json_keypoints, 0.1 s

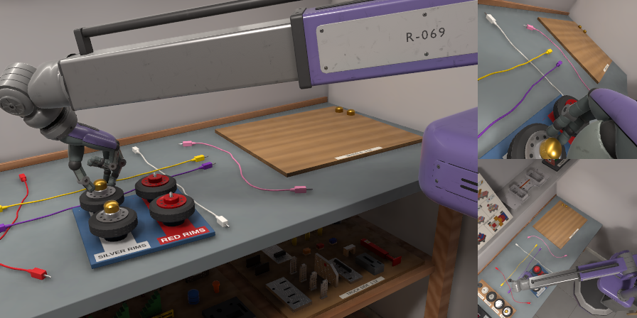R 645 445 78, 0 0 -100, 11 -99 0, 25, tips 10 27 121, 25 67 122, 6 67 123, -8 29 65, -17 31 57. Base. Camera -196 693 447, 77 -52 -37, -57 -82 -3
{"arm": {"points": [645.4, 445.5, 197.6, 642.3, 467.7, 77.6, 647.5, 422.9, 77.6], "thumb": [9.8, 26.8, 121.0], "index": [24.7, 66.6, 122.5], "middle": [5.8, 67.4, 122.7], "ring": [-7.6, 28.5, 65.2], "little": [-17.1, 30.8, 57.2]}, "base": [0.0, 0.0, 0.000]}

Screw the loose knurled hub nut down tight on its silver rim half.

{"arm": {"points": [646.1, 445.5, 197.3, 642.2, 468.8, 77.3, 648.9, 421.6, 77.4], "thumb": [12.8, 25.8, 122.0], "index": [23.7, 68.6, 122.5], "middle": [5.7, 68.3, 122.7], "ring": [-7.6, 28.5, 70.2], "little": [-18.1, 31.8, 62.2]}}
